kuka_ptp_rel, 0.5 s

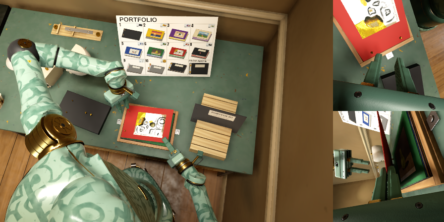R joints 40 15 -90 71 -19 31 118, 334 131 857, 1 99 -16, 15 -16 -97, 1. L joints 35 83 -64 121 -113 75 -70, 263 335 918, -17 -29 -94, -97 -11 21, 24. Torso joints 414. Base. Camera 212 -58 2019, 17 24 -96, 82 -58 0

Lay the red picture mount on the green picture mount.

R: PTP_REL {A1 -0.06, A2 0.06, A3 -0.03, A4 0.05, A5 -0.01, A6 0.03, A7 -0.03}
R: GRIP(41.8)
L: PTP_REL {A1 4.79, A2 -4.43, A3 3.20, A4 -0.76, A5 -0.66, A6 6.99, A7 5.02}
